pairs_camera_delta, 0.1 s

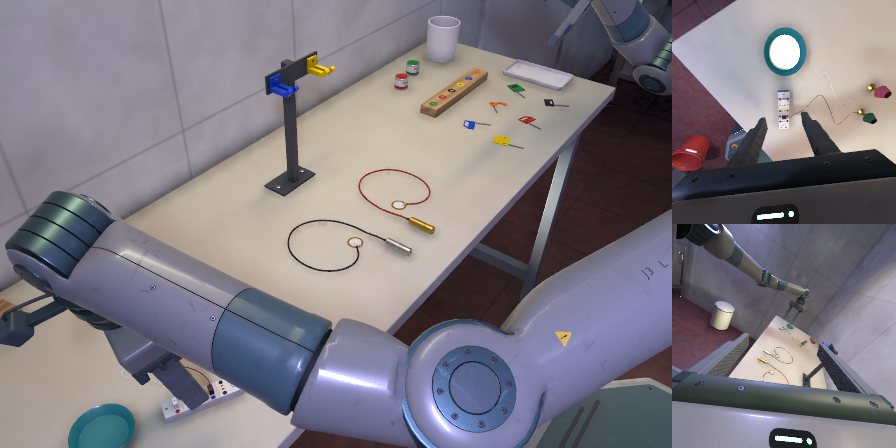R 303 -346 989, -57 67 -47, -80 -59 12, 128. L -179 173 699, 17 60 78, -56 -59 58, 64. Camera 654, 0 -77 -63

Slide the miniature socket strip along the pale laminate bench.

R: position x=+0 y=+0 z=+0 rotation rx=+0.0 ry=-0.1 rz=+0.0 | L: position x=-11 y=+14 z=+9 rotation rx=-6.0 ry=+4.2 rz=+5.9
